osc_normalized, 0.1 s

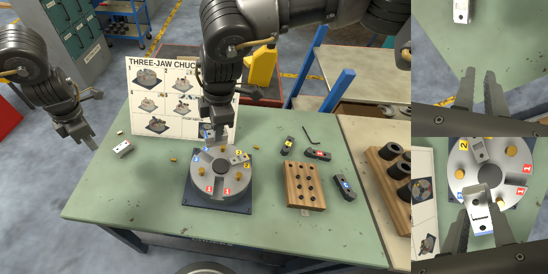R 476 -32 232, 0 -1 -100, -98 -20 0, 28. L 481 334 171, 0 0 -100, -76 -65 0, 14. Base. Camera 126 0 652, 62 0 -78, -1 -100 0

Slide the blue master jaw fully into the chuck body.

[0.071, 0.095, -0.017, 0.003, 0.009, -0.233, 1.00, 0.000, 0.000, 0.000, 0.000, 0.000, 0.000, 0.75, 0.000, 0.000, 0.000]
